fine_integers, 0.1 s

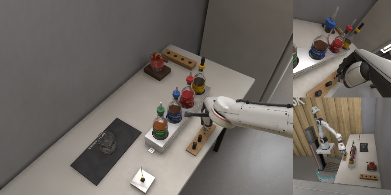R 493 -245 81, 0 0 -100, 45 -89 0, 4, tips 22 54 176, 34 78 178, 8 81 178, -14 58 85, -30 57 77. Base. Camera 318 362 916, 42 -52 -74, -79 -61 -3
49342,-24462,8140,30527,7305,3,424,2172,5372,17623,3425,7772,17814,835,8079,17777,-1405,5803,8484,-2990,5730,7678,0,0,0

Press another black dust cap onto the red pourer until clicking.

50039,-24896,13296,30555,7319,-34,0,2244,6433,17308,3193,7260,17609,810,7613,17556,-1410,5886,8189,-2970,5799,7459,1,0,0
